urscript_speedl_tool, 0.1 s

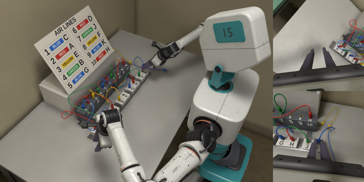R 55 1097 1258, -56 77 31, 49 0 87, 14. L -165 1016 650, -30 94 17, -24 -25 94, 36. Base. Camera 1173, 1 72 69, 100 -1 0

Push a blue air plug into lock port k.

speedl(in_tool([-0.033, -0.003, 0.025, 0.00, 0.00, 0.00]), a=5) # right
rq_move(255) # right
speedl(in_tool([0.000, 0.000, 0.000, 0.00, 0.00, 0.00]), a=5) # left
rq_move(184) # left
set_base([0.000, 0.000, 0.00])
